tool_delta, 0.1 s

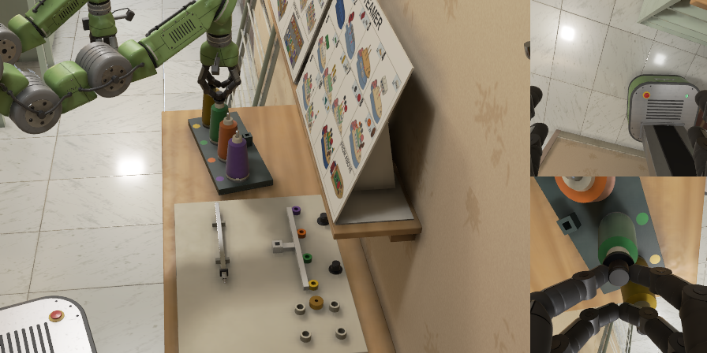R -99 978 1618, -1 99 16, -100 -2 5, 13, tips 18 -13 146, 18 15 146, -18 6 143, -18 -6 143. L -423 1017 1823, 0 100 0, 38 0 -92, 126, tips 18 74 147, 18 -74 147, -18 -74 147, -18 74 147. Base. Camera 1144, 1 61 79, 100 -1 0

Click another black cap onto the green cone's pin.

R500500505500499500488t500510495i500484494m500493497r500506497 L500500500 B500500500
